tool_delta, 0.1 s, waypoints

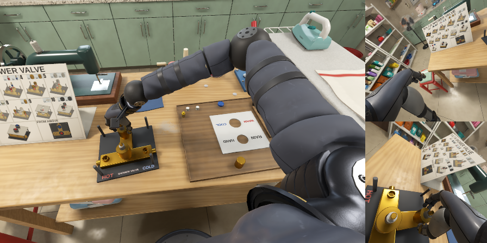R -231 513 391, 1 100 1, -95 1 31, 42, tips 15 18 124, 23 75 125, 6 75 125, -10 41 65, -21 39 59. L -524 281 -102, 0 100 0, 65 0 -76, 96, tips 15 12 123, 21 -106 124, 4 -106 125, -13 -107 122, -28 -104 102. Base. Head -30 50. Camera 595, 0 77 64, 100 0 0

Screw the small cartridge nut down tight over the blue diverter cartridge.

R498502498499501474499t500500500i500500500m500501500r500500501l501500501 L500500500501500501500t500500500 B500500500 E502500
